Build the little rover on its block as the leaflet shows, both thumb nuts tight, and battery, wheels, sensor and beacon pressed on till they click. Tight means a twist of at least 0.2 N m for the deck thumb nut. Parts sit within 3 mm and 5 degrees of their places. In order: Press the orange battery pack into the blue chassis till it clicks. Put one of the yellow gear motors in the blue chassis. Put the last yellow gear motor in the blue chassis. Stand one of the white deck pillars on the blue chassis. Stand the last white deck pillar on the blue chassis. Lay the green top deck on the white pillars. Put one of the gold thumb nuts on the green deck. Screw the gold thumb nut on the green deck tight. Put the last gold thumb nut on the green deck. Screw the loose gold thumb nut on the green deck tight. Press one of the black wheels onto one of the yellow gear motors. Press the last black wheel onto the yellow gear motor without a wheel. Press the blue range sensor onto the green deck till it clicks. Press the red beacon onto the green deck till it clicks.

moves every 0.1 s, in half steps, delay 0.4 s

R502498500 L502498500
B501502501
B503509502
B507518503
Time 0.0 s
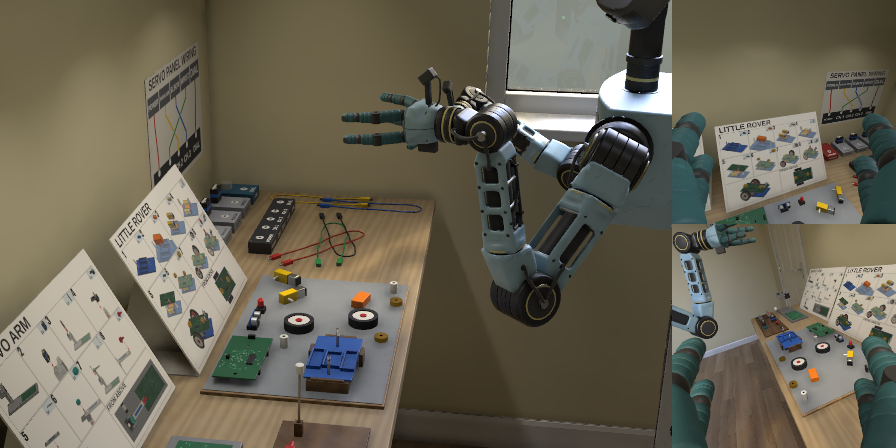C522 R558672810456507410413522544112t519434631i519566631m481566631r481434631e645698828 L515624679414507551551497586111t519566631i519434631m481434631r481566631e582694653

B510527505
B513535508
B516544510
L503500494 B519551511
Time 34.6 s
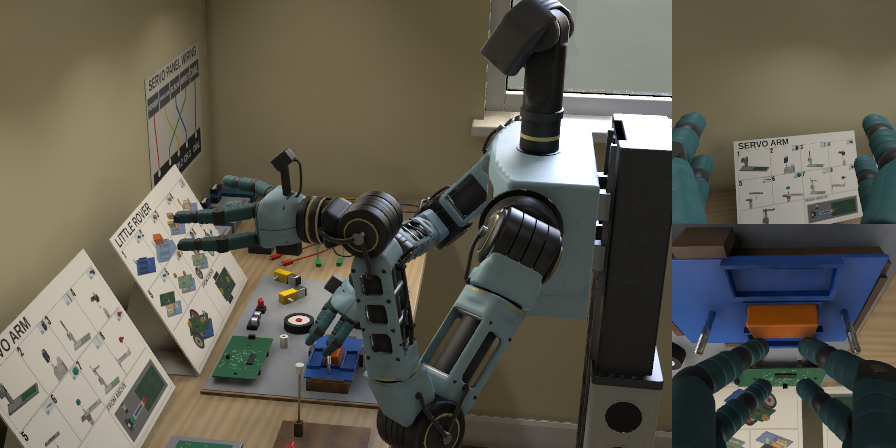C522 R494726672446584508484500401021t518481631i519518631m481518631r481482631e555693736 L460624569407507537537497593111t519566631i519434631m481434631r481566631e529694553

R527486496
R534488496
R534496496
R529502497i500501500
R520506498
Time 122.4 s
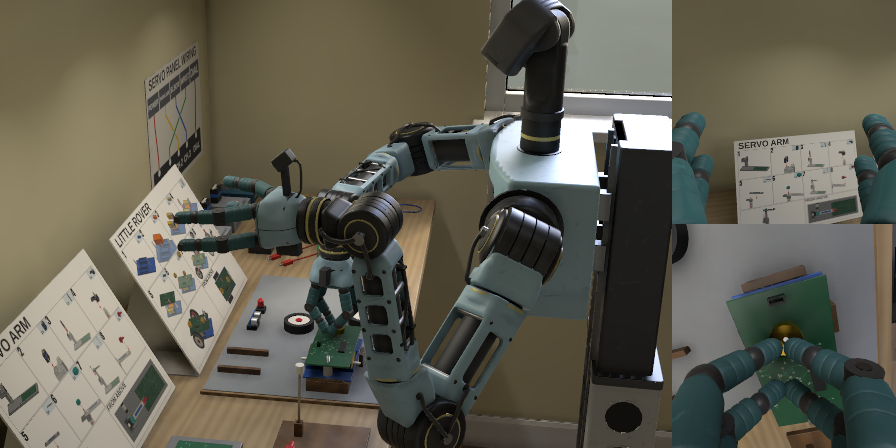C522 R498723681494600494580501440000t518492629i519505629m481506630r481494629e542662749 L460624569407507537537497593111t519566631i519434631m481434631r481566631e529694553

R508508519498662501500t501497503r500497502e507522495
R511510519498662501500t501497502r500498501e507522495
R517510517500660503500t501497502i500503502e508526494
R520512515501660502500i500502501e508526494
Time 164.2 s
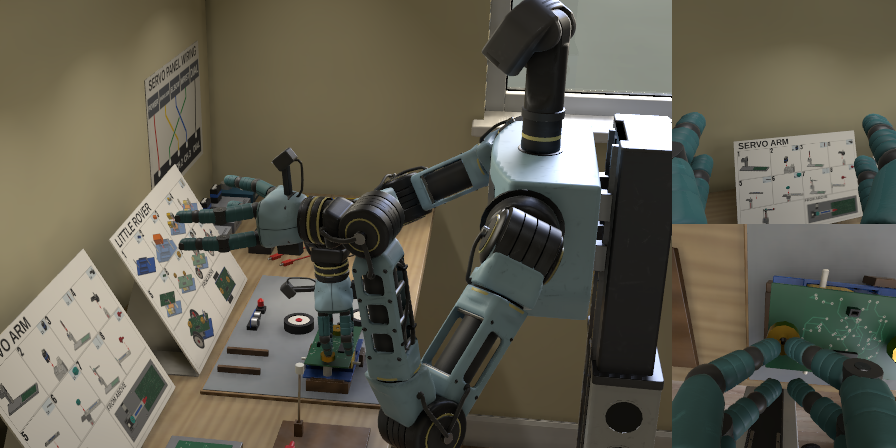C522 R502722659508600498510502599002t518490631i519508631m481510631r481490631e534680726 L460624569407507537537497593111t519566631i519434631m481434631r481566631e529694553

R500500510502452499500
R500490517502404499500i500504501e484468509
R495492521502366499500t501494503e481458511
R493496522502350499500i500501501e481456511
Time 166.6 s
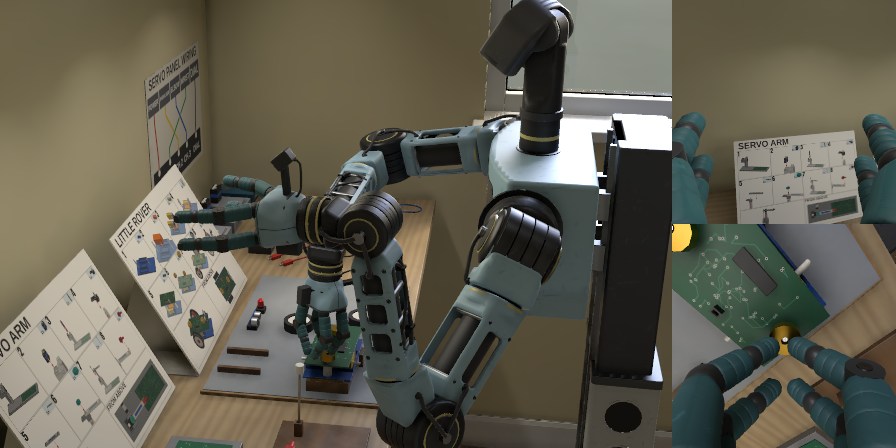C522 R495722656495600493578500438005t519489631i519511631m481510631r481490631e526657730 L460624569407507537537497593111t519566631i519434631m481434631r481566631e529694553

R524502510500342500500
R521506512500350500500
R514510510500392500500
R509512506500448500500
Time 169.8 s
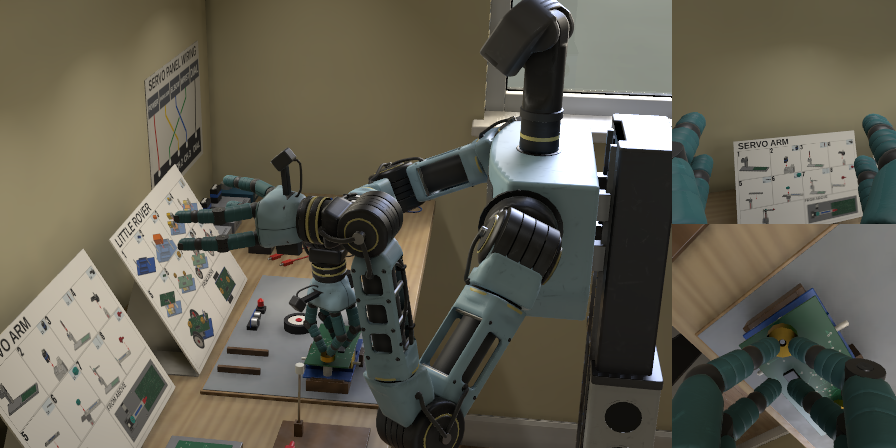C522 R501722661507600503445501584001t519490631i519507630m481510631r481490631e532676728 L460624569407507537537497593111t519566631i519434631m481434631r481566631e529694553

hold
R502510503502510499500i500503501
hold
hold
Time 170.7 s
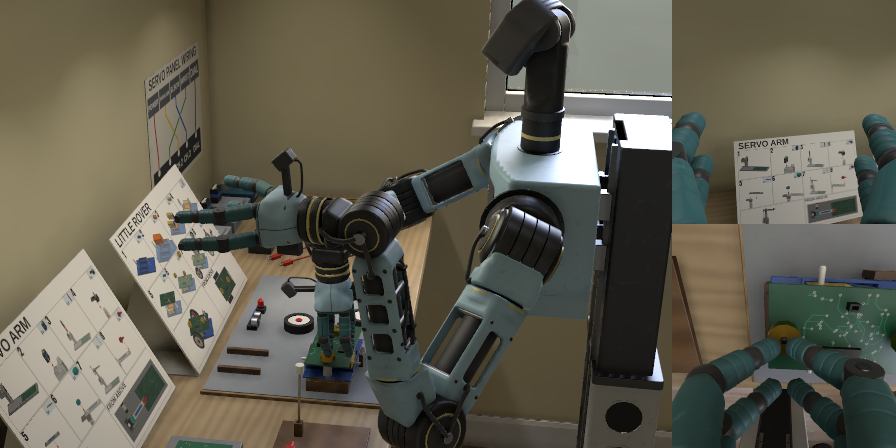C522 R502722658507600498512501599003t518490631i519509631m481510631r481490631e534681726 L460624569407507537537497593111t519566631i519434631m481434631r481566631e530694553

R489500520502344499500t500500499e481458511
R485500518500344500500t500502498e482458510
R480500514500342500500t500503498e487464509
R480498509500342500500e487464509
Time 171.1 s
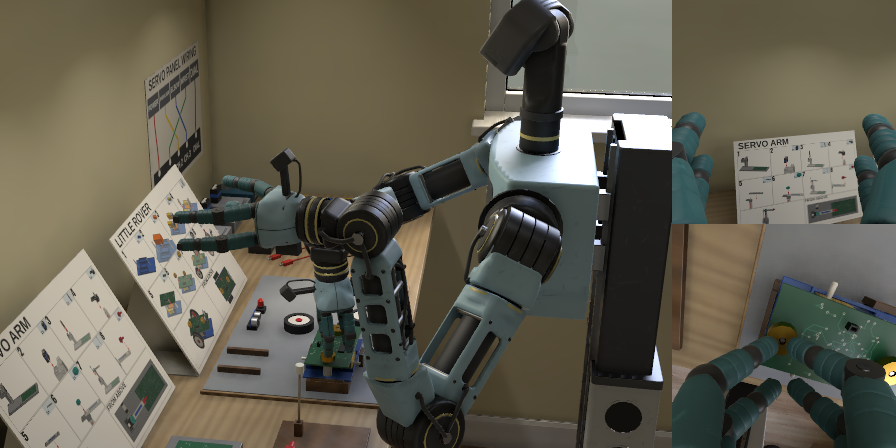C522 R501722660507600501473501596006t519488633i519510631m481510631r481490631e533678727 L459624569407507537537497593111t519566631i519434631m481434631r481566631e529694553

R479498505500342500500e487466506
R480498499500342500500e489466505
R481498494500342500500e491468504
R483500490500342500500e492472503
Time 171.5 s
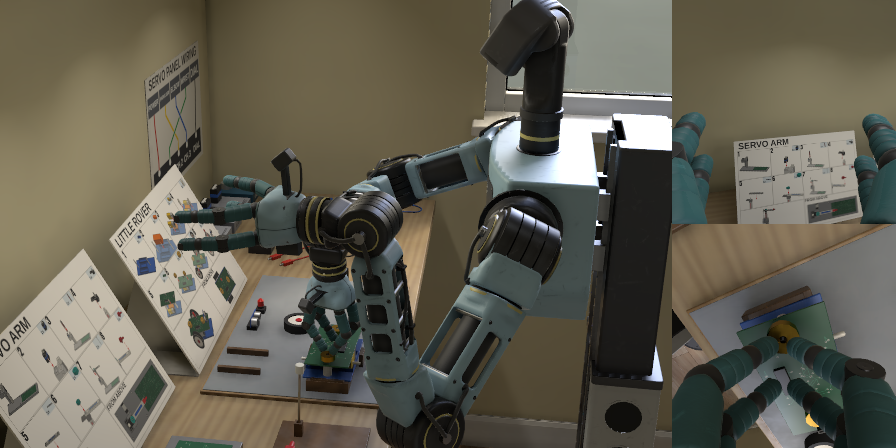C522 R499722663502600508405500530004t519489631i519510631m481510631r481490631e530670729 L460624569407507537537497593111t519566631i519434631m481434631r481566631e529694553

R487500485500342500500e492474503
R490500482500342500500e492474503
R495498479500342500500
R499498478498342501500
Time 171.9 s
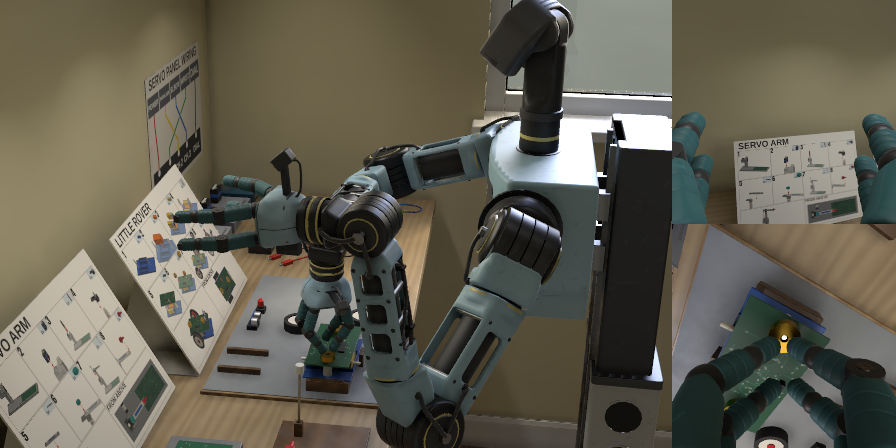C522 R495722663495600507417500445004t519490631i519510631m481510631r481490631e528665730 L460624569407507537537497593111t519566631i519434631m481434631r481566631e530694553

R504498478498344501500
R509498481500344500500
R515498482500342500500
R518498485500342500500
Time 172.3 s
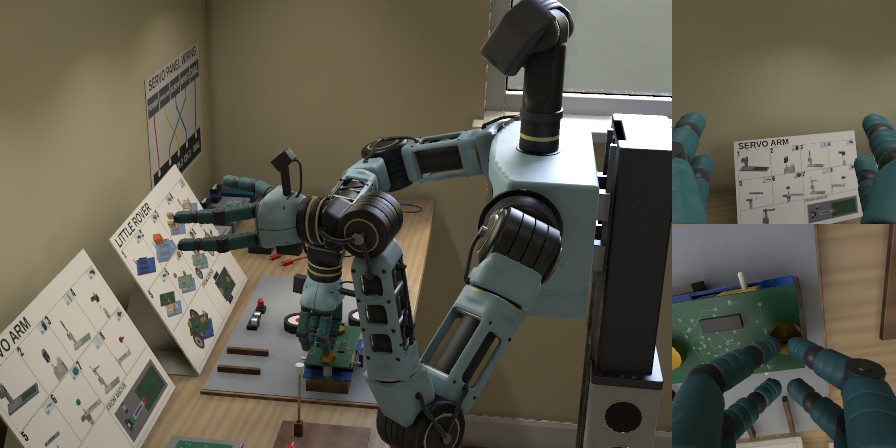C522 R493722660491600501490500401004t519490631i519510631m481510631r481490631e527661730 L460624569407507537537497593111t519566631i519434631m481434631r481566631e529694553

R521498488498342501500e496480501
R523500494498342501500
R524500500500342500500
R525500504500342500500
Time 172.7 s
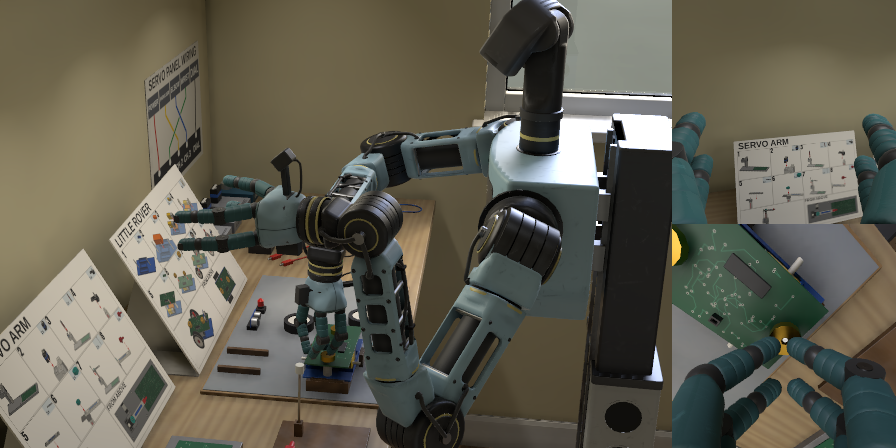C522 R494722656494600494570500429004t519490631i519510631m481510631r481490631e526659730 L460624569407507537537497593111t519566631i519434631m481434631r481566631e529694553

R526502509500342500500
R522504511500350500500
R514508510500392500500
R506512505500446500500
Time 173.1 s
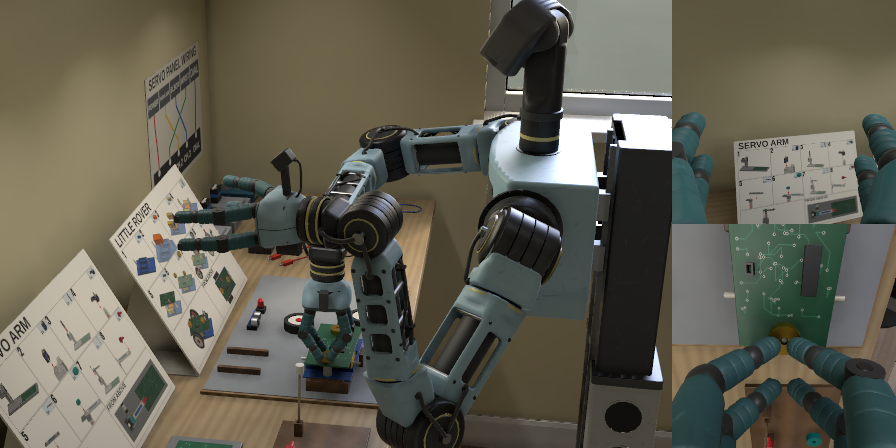C522 R497722655499600491600500498004t519490631i519510631m481510631r481490631e526656730 L460624569407507537537497593111t519566631i519434631m481434631r481566631e529694553

R499510498500526500500e500500500
R491510494500590500500
R484510492499634498500t499499501
R481510494499654498500
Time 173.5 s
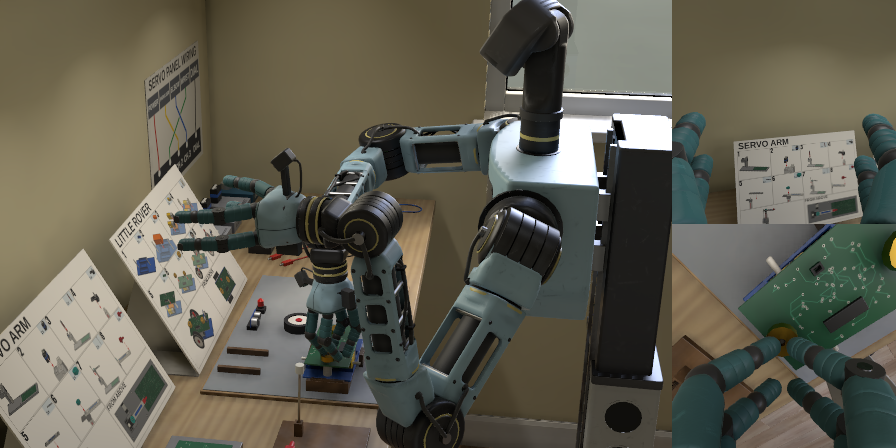C522 R501722656506600494566500575003t519491631i519510631m481510631r481490631e525656730 L460624569407507537537497593111t519566631i519434631m481434631r481566631e529694553

R479510498497660500500t499498501i500500501
R478510503497660500500
R480510509497660500500t500497501e505514504
R479510512497660500500
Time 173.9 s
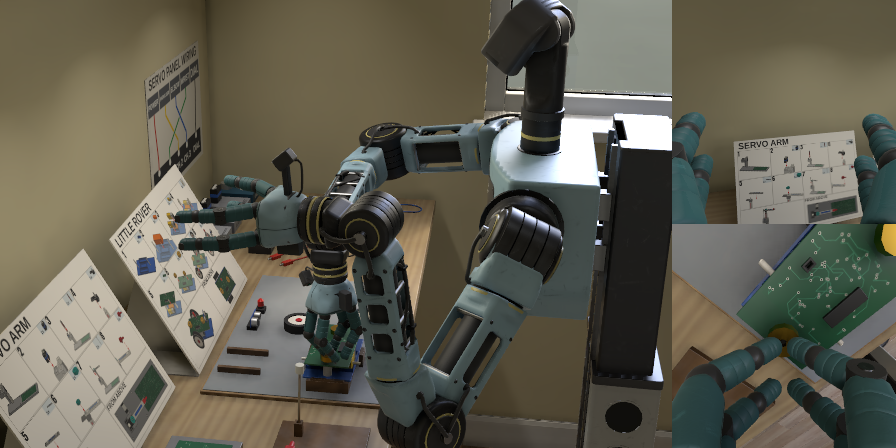C522 R499722655503600493592500540003t518491630i519510631m481510631r481490631e526656730 L460624569407507537537497593111t519566631i519434631m481434631r481566631e530694553

R483510517498662501500t501497501i500500501
R485510520498662501500
R490510524500662500500t501497502
R494510526501660502500
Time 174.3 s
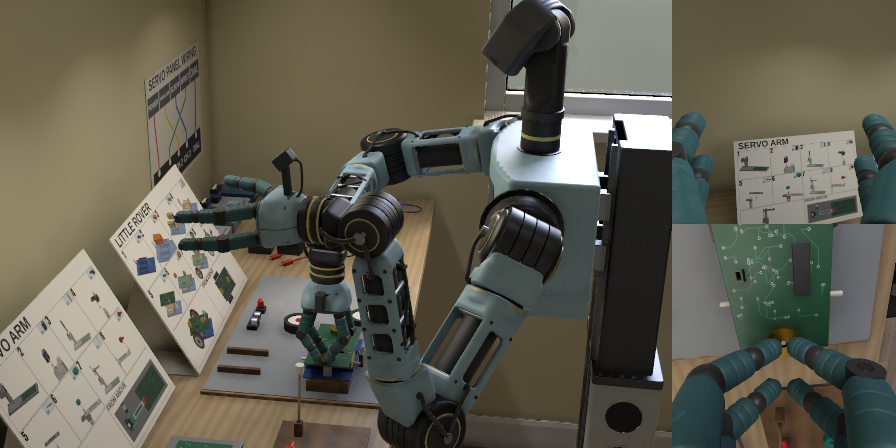C522 R496722655497600492593500464003t518491631i519510631m481510631r481490631e526658730 L460624569407507537537497593111t519566631i519434631m481434631r481566631e529694553

R501510526501660502500t501497502
R507510527501660502500e507524500
R513510525501662502500t501496501i500501501
R516510523501662502500
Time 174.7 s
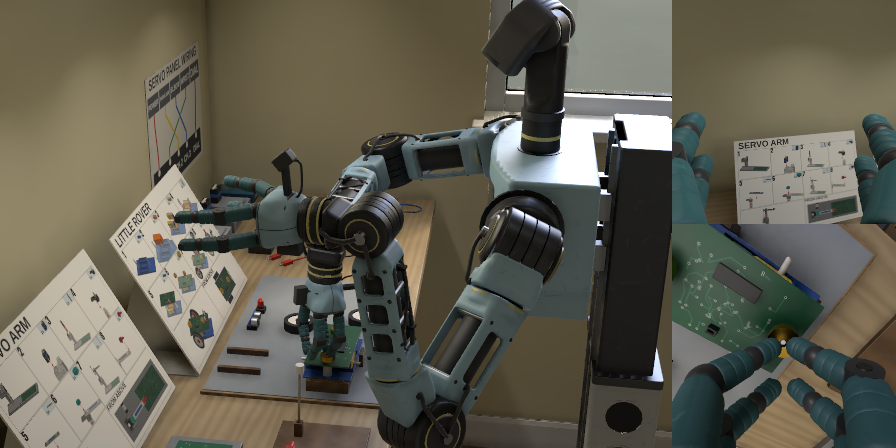C522 R493723658493600498520499402002t518491631i519510631m481510631r481490631e527662730 L460624569407507537537497593111t519566631i519434631m481434631r481566631e529694553

R520510518501662502500
R525510514503660500500
R526510509503660500500t500496502i500502502e511534492
R527510503504660499500e513534491
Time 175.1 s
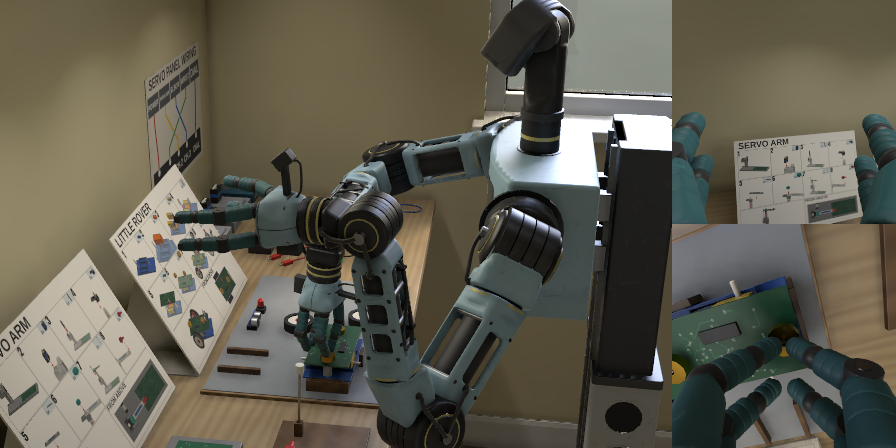C522 R494723662494600504437500422002t519491631i519509631m481510631r481490631e528666730 L460624569407507537537497593111t519566631i519434631m481434631r481566631e529694553

R526510499504662499500i500503502e514536488
R525512494503662498500e515540487
R522512489503662498500
R518512485503660498500t500497501i500504501
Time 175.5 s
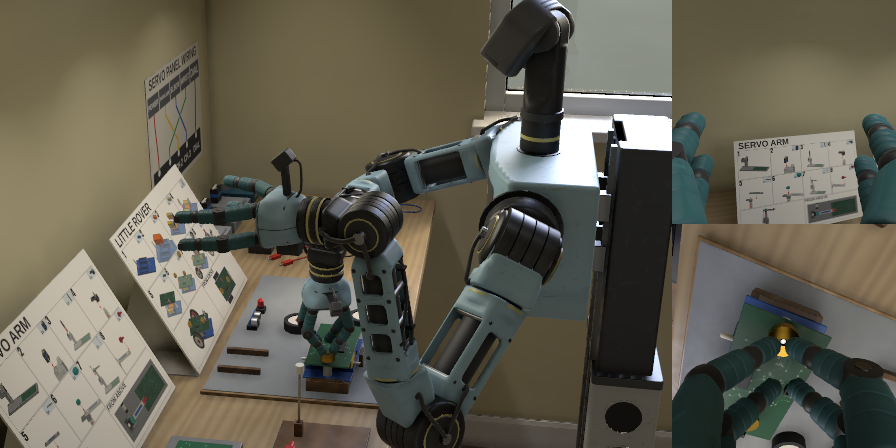C522 R497723663499600507401500488003t519490631i519509631m481510631r481490631e530670729 L460624569407507537537497593111t519566631i519434631m481434631r481566631e529694553

R515512482503660498500
R511512480502652499500i500505501
R505510487500612497500
R505510494500564497500
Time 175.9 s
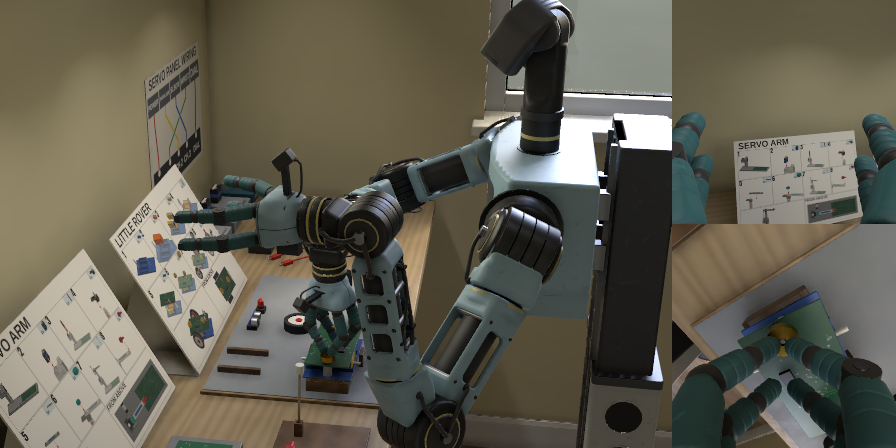C522 R501722662506600504437501577002t519490631i519508631m481510631r481490631e533677727 L460624569407507537537497593111t519566631i519434631m481434631r481566631e529694553

Rt499496502
R504510502i500505502
hold
hold
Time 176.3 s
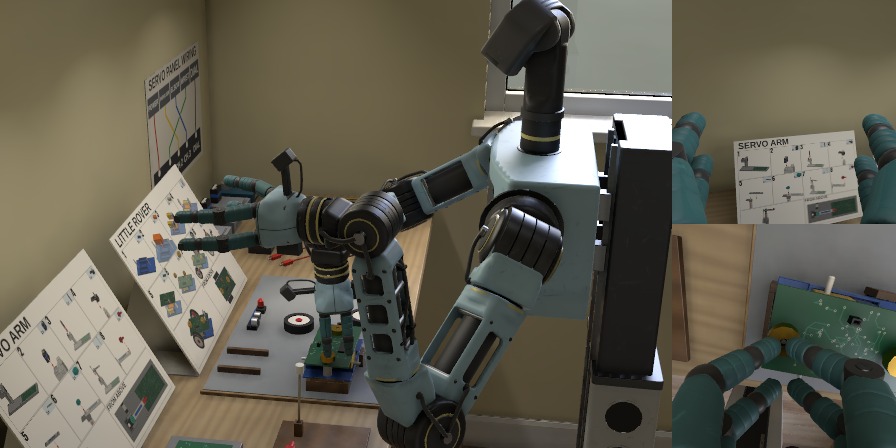C522 R502723659507600498507501600003t519490631i519509631m481510631r481490631e535683725 L460624569407507537537497593111t519566631i519434631m481434631r481566631e529694553

R502500510500454497500e489482505
R503492518502406499500e474452516
R499492523502366499500i500505502e469436522
R494496523502352499500i500501501e474442518
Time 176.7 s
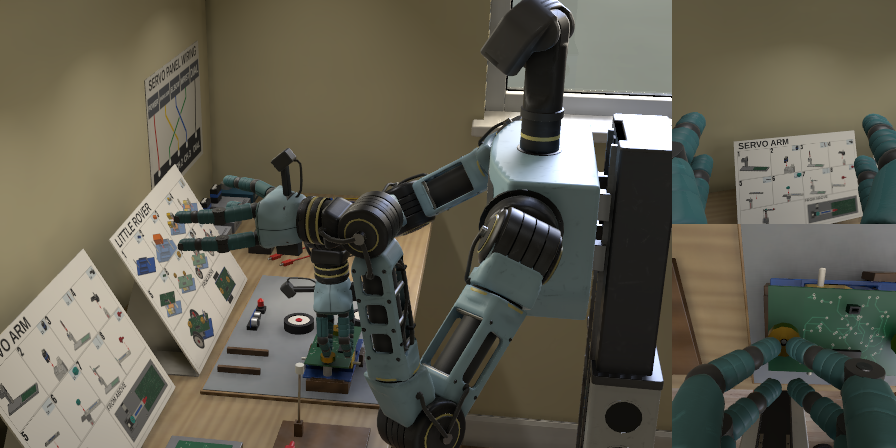C522 R502723658507600498513501599003t519490631i519509631m481510631r481490631e535683725 L460624569407507537537497593111t519566631i519434631m481434631r481566631e529694553

R491500521502346499500t500501499i500498499e479452512
R487500519499346498500t501503499i500497499e484460509
R483500514499344498500t501503499i500497499e486462508
R480500509500346500500
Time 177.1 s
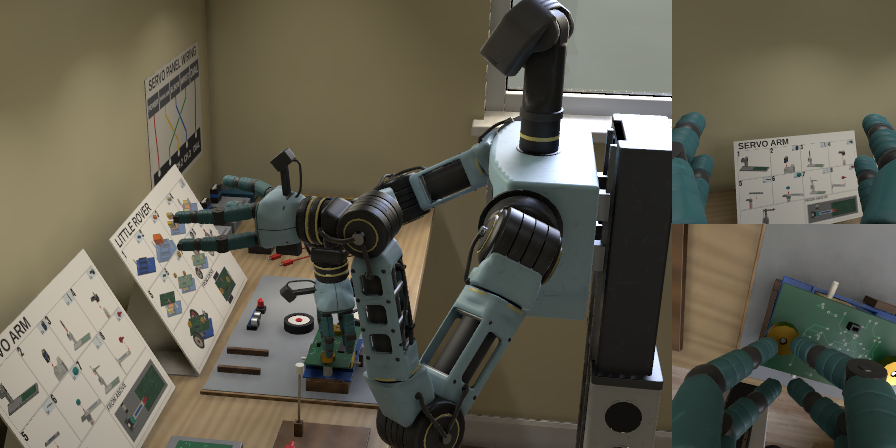C522 R502722661507600503464500593010t518487633i519514632m481510631r481490631e532675728 L460624569407507537537497593111t519566631i519434631m481434631r481566631e529694553

R479500505500344500500t500501499
R480500499500346500500
R481498494500344500500
R483498490498346501500
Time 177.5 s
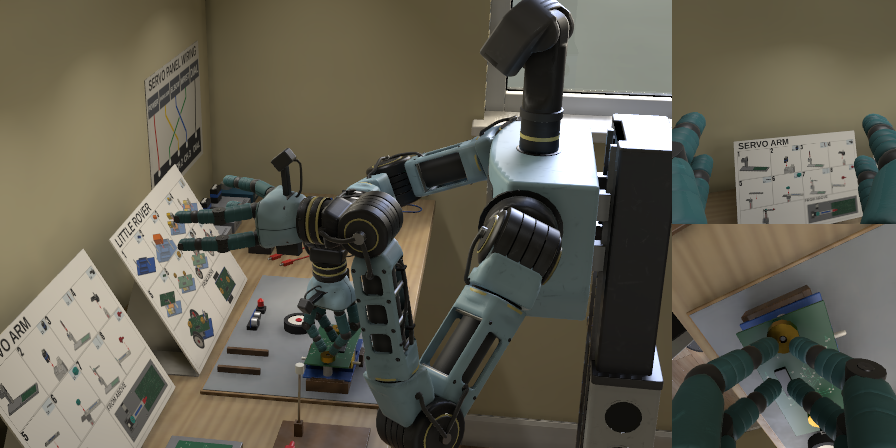C522 R499722663503600507410500543006t519489632i519511632m481510631r481490631e530670729 L460624569407507537537497593111t519566631i519434631m481434631r481566631e529694553

R485500486498344501500
R489498484498346501500
R493500480500344500500
R498498480500346500500
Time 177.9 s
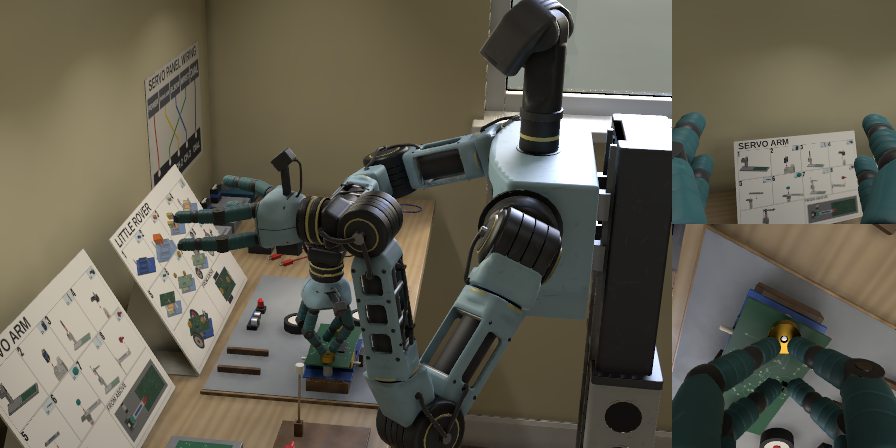C522 R496722663496600507409500458004t519490631i519510632m481510631r481490631e528666730 L460624569407507537537497593111t519566631i519434631m481434631r481566631e529694553

R502500479500344500500
R508500480498344501500
R513498481498344501500e496482501
R516498484498346501500e496480501
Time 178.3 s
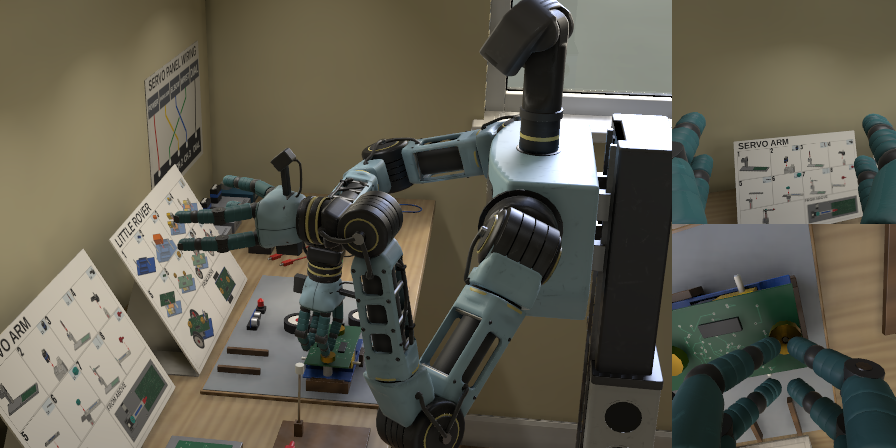C522 R493722660492600502473499404004t519490631i519510632m481510631r481490631e527662730 L460624569407507537537497593111t519566631i519434631m481434631r481566631e529694553

R521498488500346500500e494480499
R521500492498346501500e495486496
R525502497498344501500e497488500
R523504501498352501500
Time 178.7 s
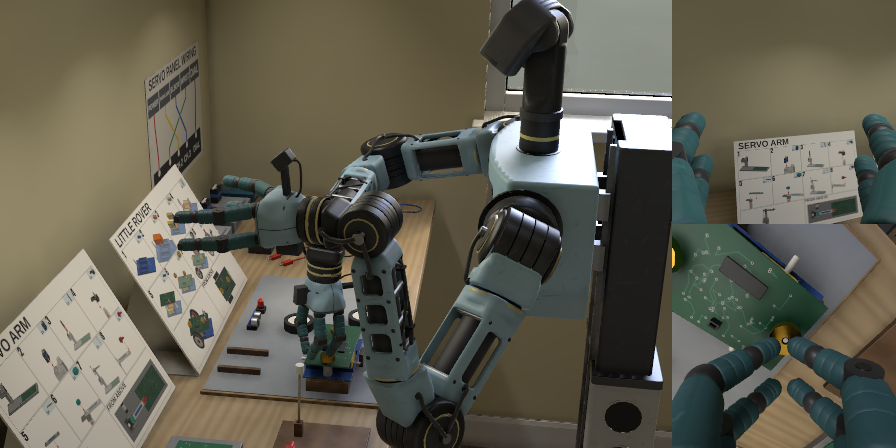C522 R494722656494600494565499424004t519490631i519510632m481510631r481490631e527659730 L460624569407507537537497593111t519566631i519434631m481434631r481566631e529694553

R518508502500392500500
R510514503500448500500
R497514502500526500500
R487514502500590500500
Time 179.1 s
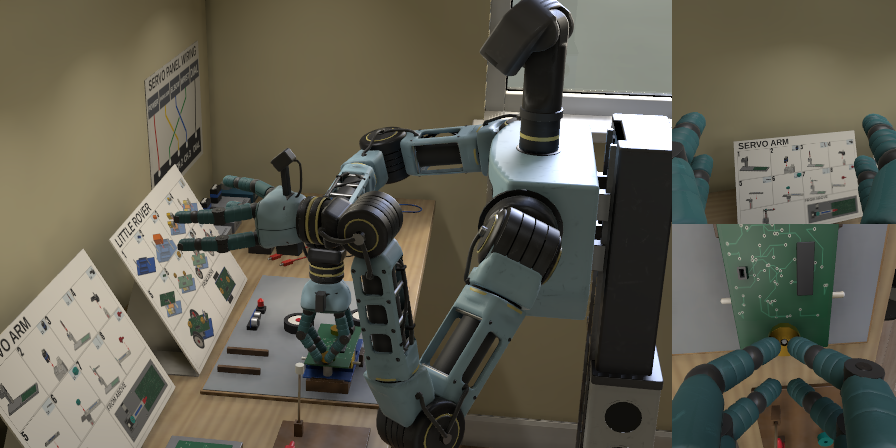C522 R497722655499600491599500490004t519490631i519510632m481510631r481490631e526657730 L460624569407507537537497593111t519566631i519434631m481434631r481566631e529694553

R481512504500632500500
R479512508500652500500e505516504
R479512512498658501500t501500501
R482512515498658501500
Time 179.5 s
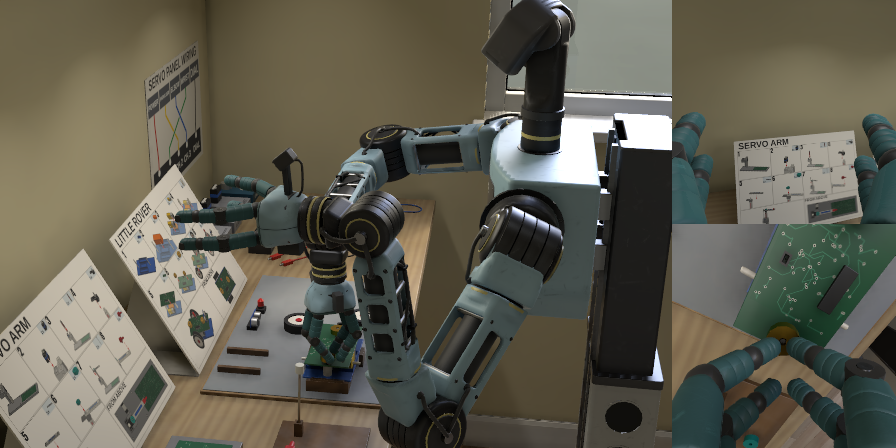C522 R499723655502600492595500530003t518490631i519510631m481510631r481490631e526657730 L460624569407507537537497593111t519566631i519434631m481434631r481566631e530694553

R485512520498658501500t501499501
R489512522498658501500
R493512525498660501500
R498512526500660503500e507522500
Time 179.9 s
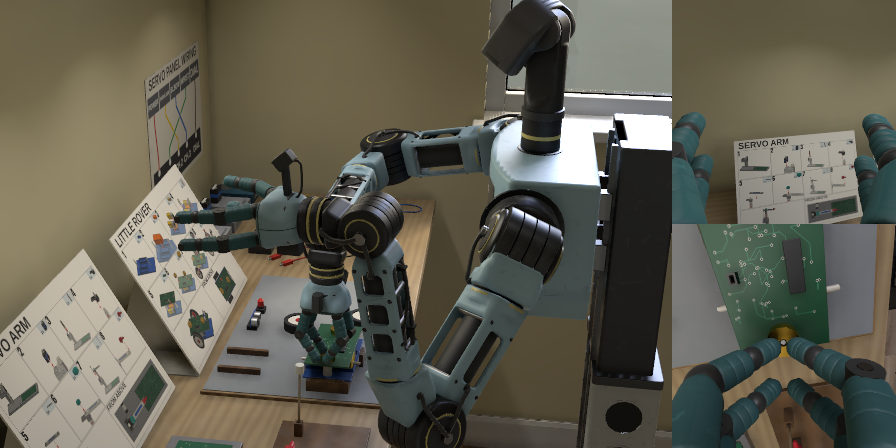C522 R496723655496600493590500456003t518491630i519510631m481510631r481490631e526658730 L460624569407507537537497593111t519566631i519434631m481434631r481566631e530694553

R504512527501660502500t500498501e507522500
R508512526501658502500e504516499
R513512525501658502500e506516501
R518512522501658502500i500500501
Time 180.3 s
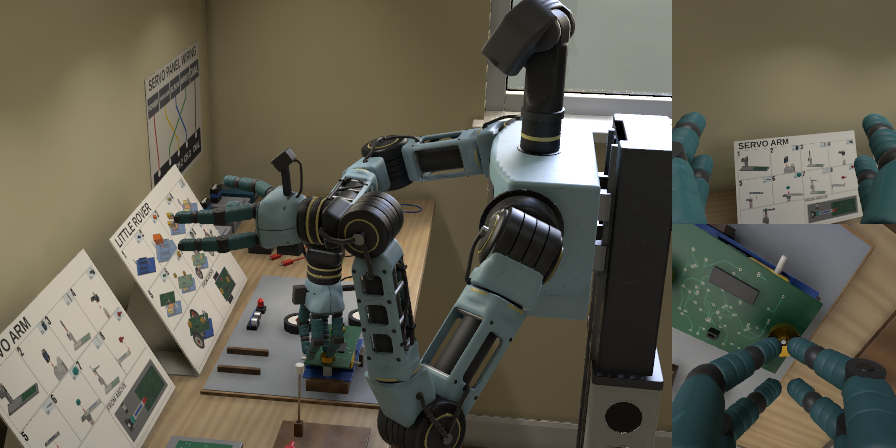C522 R493723658492600498514499401003t519491631i519510631m481510631r481490631e527663730 L460624569407507537537497593111t519566631i519434631m481434631r481566631e529694553

R520512518503660500500t501497502
R524512513503660500500
R525512507503660500500
R527512503503658500500e511536492
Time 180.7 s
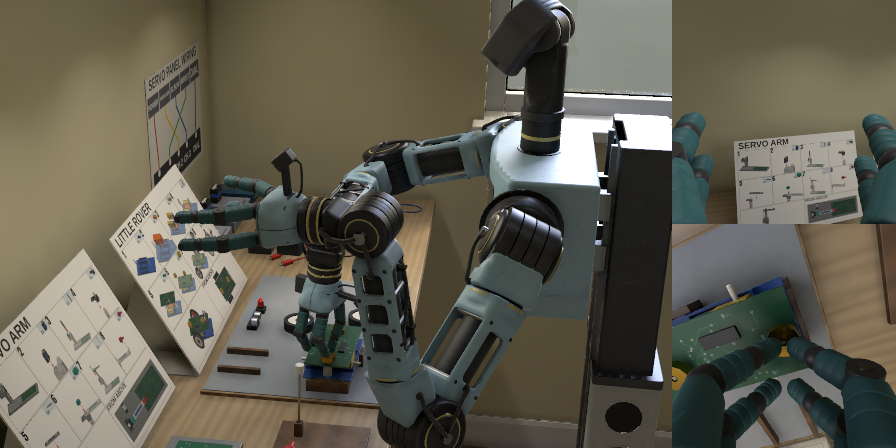C522 R494723661494600504442499419003t518491631i519510631m481510631r481490631e528664730 L460624569407507537537497593111t519566631i519434631m481434631r481566631e529694553

R525512497504658499500t500497501e512536489
R523512494503658498500e512536489
R521512488503658498500i500501501e515540487
R517512486503658498500t500497501e517542486
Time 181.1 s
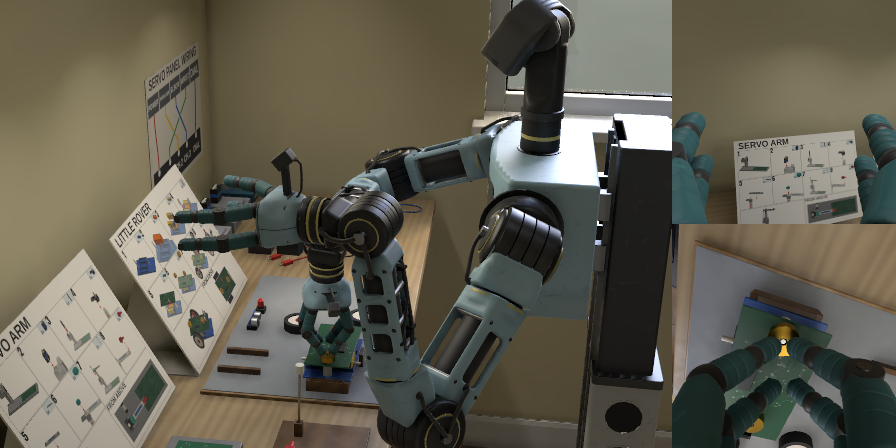C522 R497723663500600507400500493003t519491631i519510631m481510631r481490631e529669729 L460624569407507537537497593111t519566631i519434631m481434631r481566631e529694553

R512512482503660498500e517542483
R506512481503652498500i500503501e517540483
R502512486503612498500
Ri500504502
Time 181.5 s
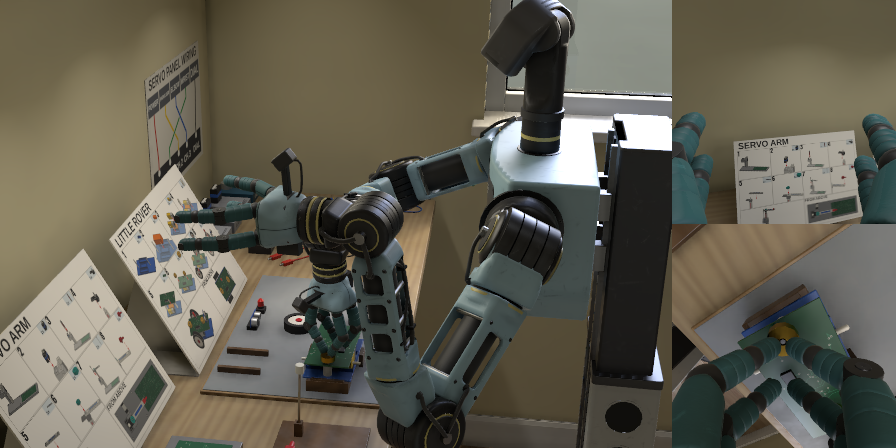C522 R501723662505600504430501572002t518490631i519509631m481510631r481490631e531674728 L460624569407507537537497593111t519566631i519434631m481434631r481566631e529694553

Rt502497502i500504502
R500512503500510497500i500505502
hold
Ri500505502
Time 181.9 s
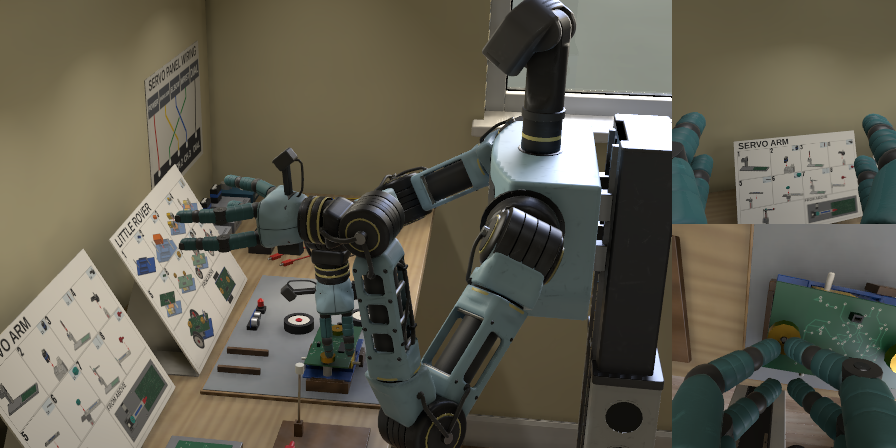C522 R502723659508600499504501600002t518490631i519508631m481510631r481490631e534680726 L460624569407507537537497593111t519566631i519434631m481434631r481566631e529694553

R500510507500496497500t502496502i500505502
R500504510500482497500i500506502
R499500513500458497500t502483501i500519501m500511500r500488500
R499498516500428497500t502475500i500526500m500516500r500484500
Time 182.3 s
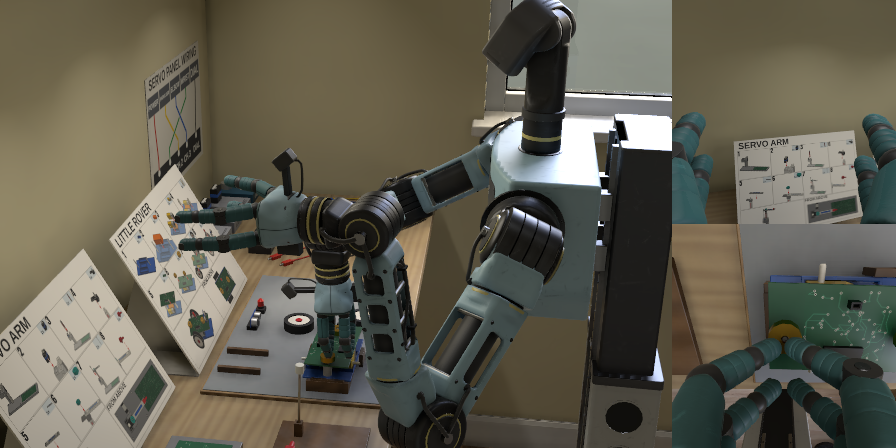C522 R502723658508600498514501599002t518491631i519509631m481510631r481490631e534681725 L460624569407507537537497593111t519566631i519434631m481434631r481566631e529694553

R495496518502402496500t501474499i500525499e483470504
R495494518502382496500t499492499i500507499e473446507
R494492519502372496500t499504500i500497500e470440506
R490494517502366496500t499508500i500494500e473446504
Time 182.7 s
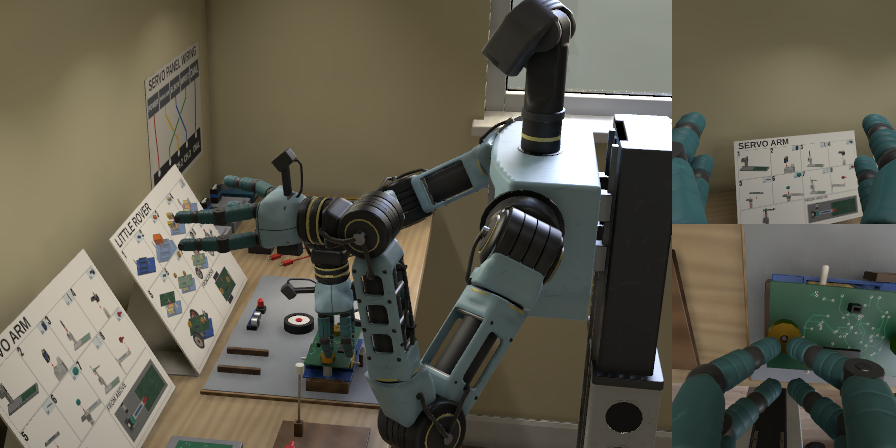C522 R502723659509600499501501600017t519484632i519517632m481514631r481486631e533679726 L460624569407507537537497593111t519566631i519434631m481434631r481566631e529694553

R489496515502364496500e480458499
R484496511503364498500i500498500
R483496507504364499500
R483496504504364499500
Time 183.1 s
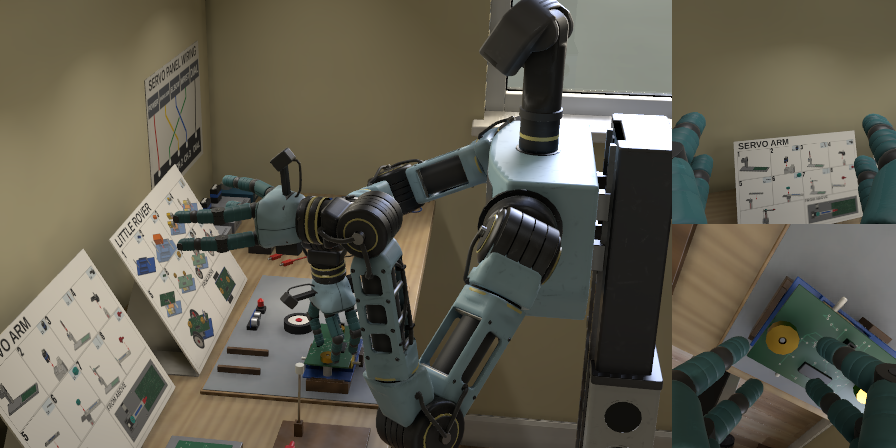C522 R501722662509599506440500580043t519470631i519529631m481526631r481475631e529671727 L460624569407507537537497593111t519566631i519434631m481434631r481566631e529694553

R484496501506364501500
R483496497506364501500e491468504
R485496493504366502500e493468507
R487496492504372502500e495470511
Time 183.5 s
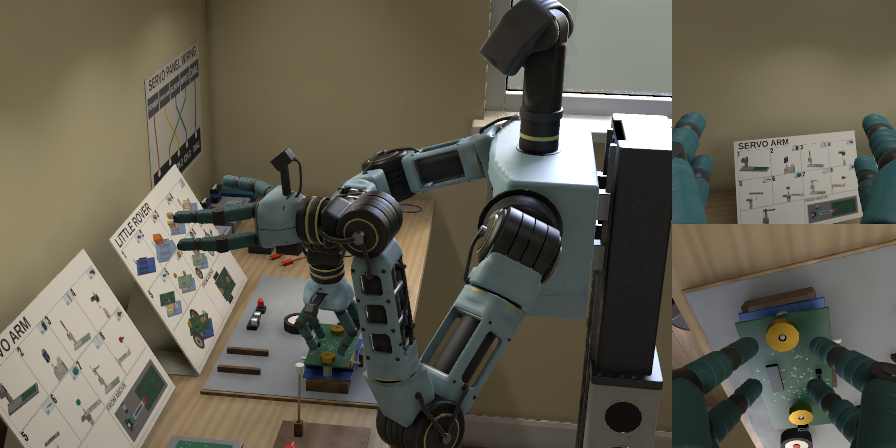C522 R498722663503599513403500525037t519474631i519527631m481526631r481474631e527667727 L460624569407507537537497593111t519566631i519434631m481434631r481566631e529694553

R491496491502388503500e502484513
R494496492502410503500e504494512
R498498494501434502500
R499500496501458502500
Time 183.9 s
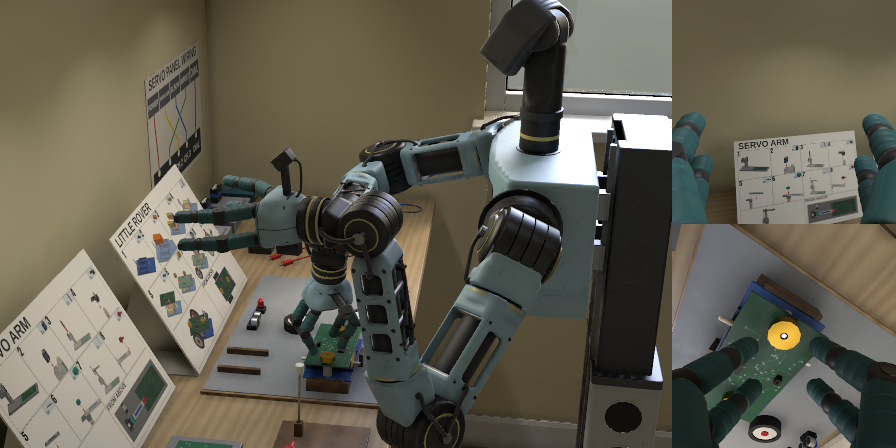C522 R495721663490599513417500444036t519474631i519526631m481526631r481474631e526661728 L460624569407507537537497593111t519566631i519434631m481434631r481566631e529694553

R502500499501476502500
hold
hold
R501498502
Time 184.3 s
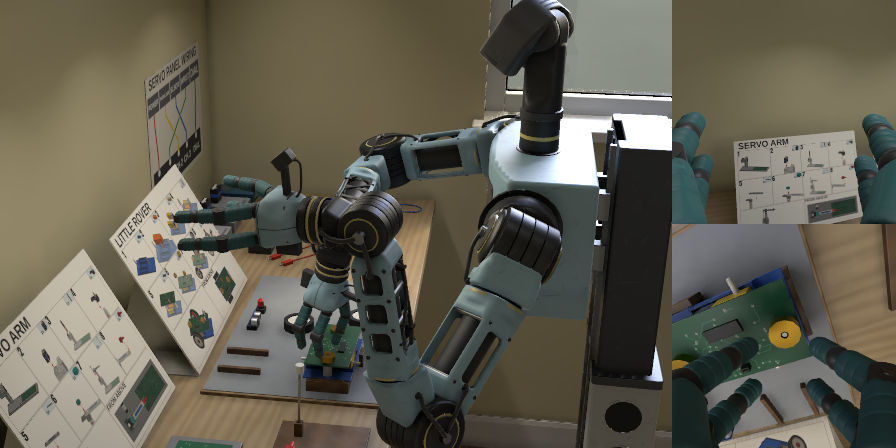C522 R493721661483598508455500411036t519474631i519526631m481526631r481474631e526660730 L460624569407507537537497593111t519566631i519434631m481434631r481566631e529694553

hold
hold
R503510500
R502520499
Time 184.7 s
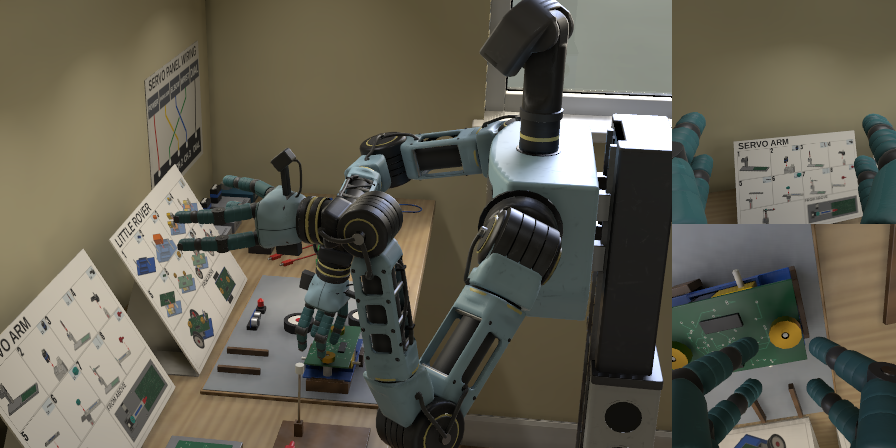C522 R493721661482598507461500408036t519474631i519526631m481526631r481474631e526660730 L460624569407507537537497593111t519566631i519434631m481434631r481566631e529694553

R502526499
R502524499t500506500i500494500m500494500r500506500
R503518500t500512500i500488500m500488500r500512500
Rt500512500i500488500m500488500r500512500
Rt500506500i500494500m500494500r500506500
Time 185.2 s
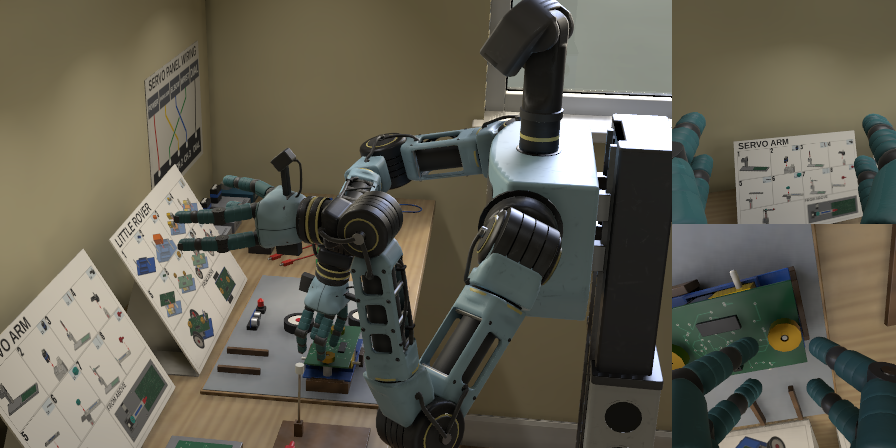C522 R493722661482598507461500408036t519474631i519526631m481526631r481474631e526660730 L460624569407507537537497593111t519566631i519434631m481434631r481566631e529694553

Rt500508496i500487494m500489495r500512494
Rt500520489i500468481m500473483r500528483
Rt500531481i500455466m500461469r500539469
Rm500469475r500531475
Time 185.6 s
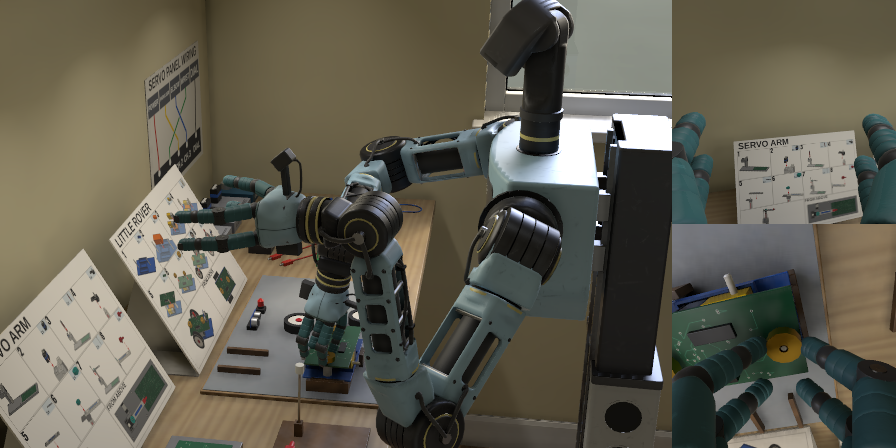C522 R493725661482598507461500408022t519481632i519520632m481515631r481485631e527662729 L460624569407507537537497593111t519566631i519434631m481434631r481566631e529694553

R503498500500504500500t499533481i500455466m500469475r500531475
R504498502500522500500m500469476
R505498507500542500500
R506498508500560500500
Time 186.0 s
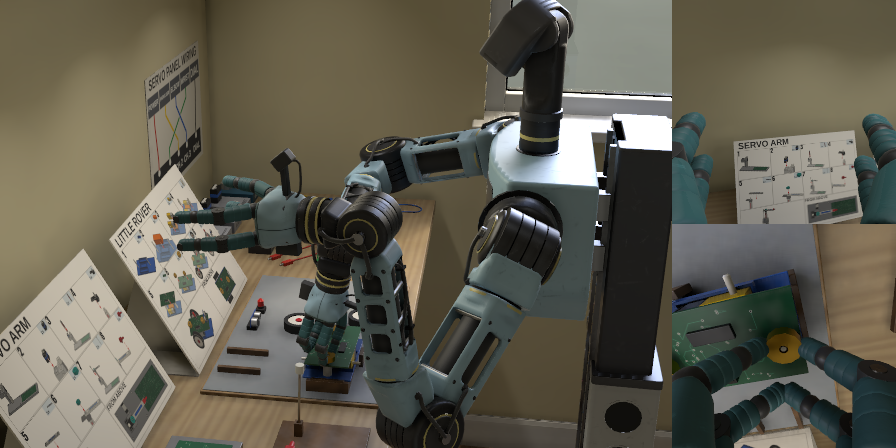C522 R493726661482598507461500408018t519483630i519517630m481505625r481496625e527662729 L460624569407507537537497593111t519566631i519434631m481434631r481566631e529694553

R507498507500568500500
R509498509500570500500
R509498506500566500500
R506498505500548500500e499504491
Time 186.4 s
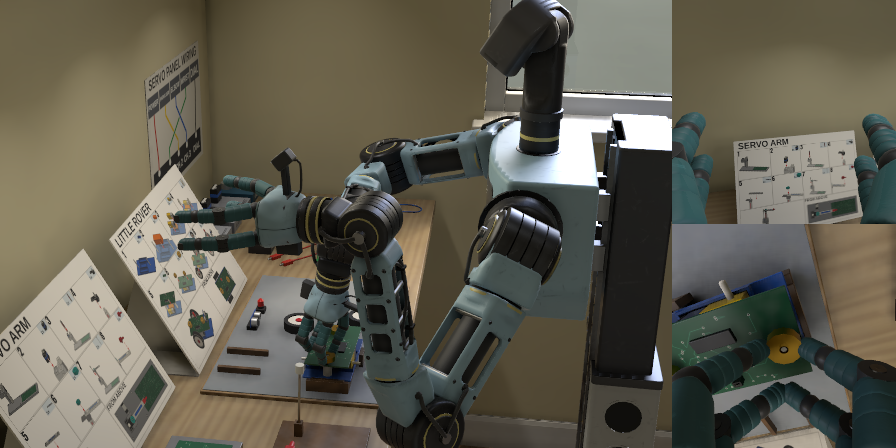C522 R494725661484598509449500414018t518483630i519517630m481505626r481496625e527663728 L460624569407507537537497593111t519566631i519434631m481434631r481566631e529694553

R505498504500528500500
hold
hold
hold
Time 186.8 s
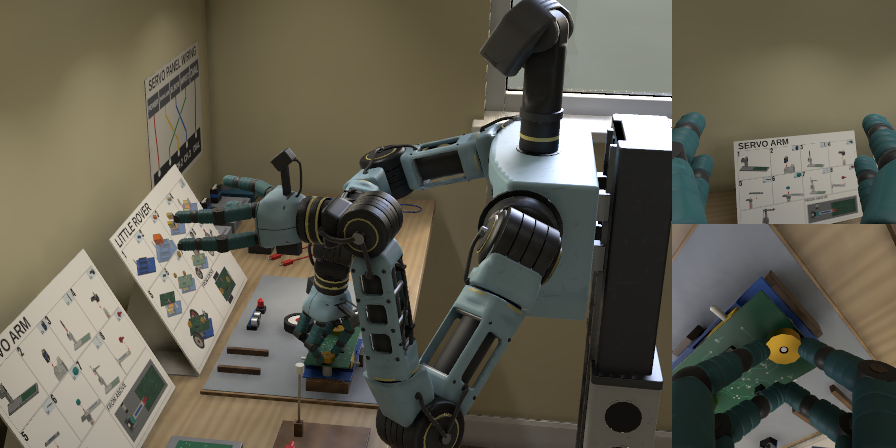C522 R495726662488598515421500439018t517483630i519517630m481505626r481496626e527665727 L460624569407507537537497593111t519566631i519434631m481434631r481566631e529694553

hold
R504498502500518500500
R507498503500536500500
R508498504500550500500
R510498503500552500500
